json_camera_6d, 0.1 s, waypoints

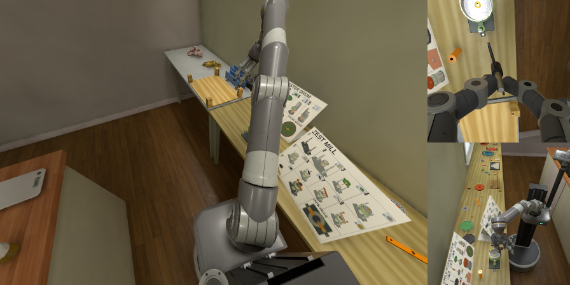R 217 -347 776, -8 64 76, -94 20 -26, 2, tips 0 -13 175, 30 95 177, 0 13 177, -30 95 176. Base. Head -16 52. Camera 826, 0 -62 -78
{"arm": {"position": [0.217, -0.347, 0.776], "rotation": [0.319, 0.742, -0.589, -0.944, 0.196, -0.264], "gripper": 0.002, "thumb": [0.000, -0.013, 0.175], "index": [0.030, 0.095, 0.177], "middle": [0.000, 0.013, 0.177], "ring": [-0.030, 0.095, 0.176]}, "base": [0.000, 0.000, 0.000], "head": [-0.282, 0.900]}

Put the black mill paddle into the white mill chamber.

{"arm": {"position": [0.221, -0.338, 0.779], "rotation": [0.170, 0.771, -0.614, -0.982, 0.079, -0.172], "gripper": 0.000, "thumb": [0.000, 0.012, 0.161], "index": [0.030, 0.094, 0.177], "middle": [0.000, -0.027, 0.153], "ring": [-0.030, 0.095, 0.176]}, "base": [0.000, 0.000, 0.001], "head": [-0.280, 0.899]}
